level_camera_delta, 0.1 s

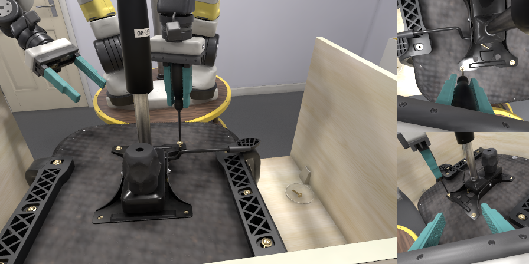R -275 277 606, 73 57 -38, -46 0 -89, 74. L -53 295 571, -3 100 -6, -97 -2 23, 27. Camera 645, -1 56 83, 100 2 0

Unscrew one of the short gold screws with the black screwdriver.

L501502499501446503473
